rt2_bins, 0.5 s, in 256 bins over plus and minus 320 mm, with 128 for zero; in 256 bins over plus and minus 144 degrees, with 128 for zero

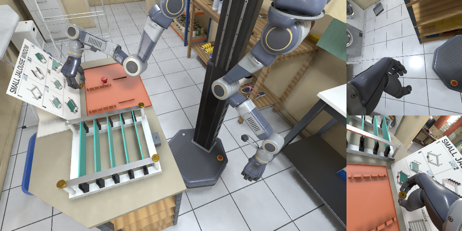R 422 -520 967, -1 -1 -100, 95 30 -1, 18, tips 15 30 124, 24 62 125, 6 64 125, -10 43 56, -22 41 51. L 151 348 706, -42 0 -91, -91 0 42, 38, tips 15 -20 124, 21 -73 125, 4 -74 125, -12 -74 122, -28 -76 110. Base. Camera 678 265 1547, -51 -39 -77, -62 79 1

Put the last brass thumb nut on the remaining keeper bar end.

0 166 166 141 128 128 137 245 128 127 128 128 128 128 128 128 128 128 128 128 128 128 128 128 128 128 128 128 128 153 128 128 128 128 128 128 128 128 128 128 128 128 128 128 128 128 128 128
